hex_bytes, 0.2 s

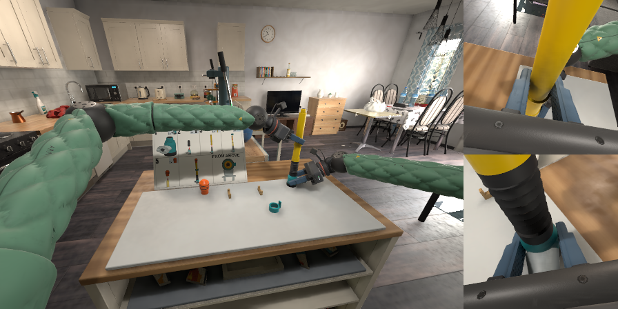R 264 426 670, -85 50 16, 19 0 98, 39. L 268 238 669, 88 46 15, 17 0 -99, 26. Camera 466, 0 41 91, 100 0 0

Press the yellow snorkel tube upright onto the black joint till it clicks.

800800800800800800FEE82D8007E8800800800FFF
